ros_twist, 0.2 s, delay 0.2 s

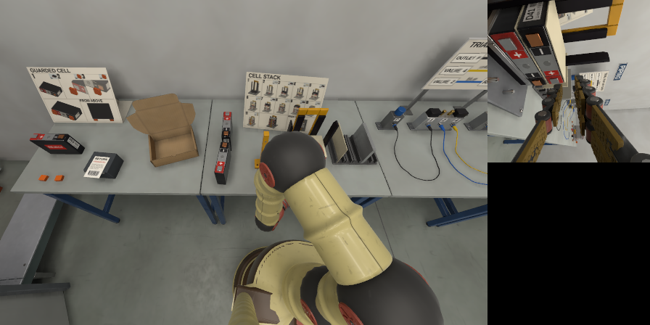R 464 12 166, 86 -51 -8, 3 -10 99, 20. Base. Camera 41 205 895, 50 9 -86, 17 -98 0

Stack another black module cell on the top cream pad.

twist: {linear: {x: 0.026, y: 0.205, z: 0.055}, angular: {x: 0.65, y: 0.18, z: -0.02}}
gripper: {position: 0.065}
cmd_vel: {linear: {x: 0.000, y: 0.000}, angular: {z: 0.00}}
